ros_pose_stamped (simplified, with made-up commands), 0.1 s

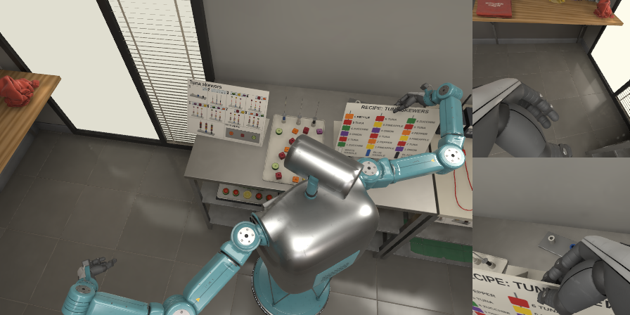R 281 -633 277, 18 71 -68, 71 -57 -42, 0, tips 14 38 124, 21 49 125, 5 51 126. L 218 683 340, 37 -64 -67, -52 -74 42, 36, tips 15 -21 125, 21 -72 126, 4 -72 125. Base. Camera -259 364 1433, 49 -20 -85, -46 -89 -6
right_pose: {position: {x: 0.2809, y: -0.6325, z: 0.2771}, orientation: {x: -0.856, y: -0.325, z: -0.229, w: 0.331}}
right_gripper: {position: 0.0000}
right_thumb: {thumb_x: 0.0138, thumb_y: 0.0382, thumb_z: 0.1237}
right_index: {index_x: 0.0212, index_y: 0.0487, index_z: 0.1246}
right_middle: {middle_x: 0.0053, middle_y: 0.0511, middle_z: 0.1256}
left_pose: {position: {x: 0.2181, y: 0.6835, z: 0.3404}, orientation: {x: 0.892, y: -0.201, z: 0.274, w: 0.298}}
left_gripper: {position: 0.0360}
left_thumb: {thumb_x: 0.0149, thumb_y: -0.0214, thumb_z: 0.1245}
left_index: {index_x: 0.0213, index_y: -0.0724, index_z: 0.1257}
left_middle: {middle_x: 0.0039, middle_y: -0.0724, middle_z: 0.1250}
base: {forward: 0.0000, left: 0.0000, turn_left: 0.000}

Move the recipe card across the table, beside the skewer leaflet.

right_pose: {position: {x: 0.2810, y: -0.6106, z: 0.3100}, orientation: {x: -0.855, y: -0.326, z: -0.230, w: 0.333}}
right_thumb: {thumb_x: 0.0188, thumb_y: 0.0727, thumb_z: 0.1055}
right_index: {index_x: 0.0185, index_y: 0.0272, index_z: 0.1120}
right_middle: {middle_x: 0.0051, middle_y: 0.0375, middle_z: 0.1177}
left_pose: {position: {x: 0.2179, y: 0.6838, z: 0.3399}, orientation: {x: 0.892, y: -0.201, z: 0.274, w: 0.298}}
left_thumb: {thumb_x: 0.0149, thumb_y: -0.0215, thumb_z: 0.1245}
left_index: {index_x: 0.0212, index_y: -0.0726, index_z: 0.1257}
left_middle: {middle_x: 0.0046, middle_y: -0.0729, middle_z: 0.1254}
base: {forward: 0.0000, left: -0.0001, turn_left: 0.000}
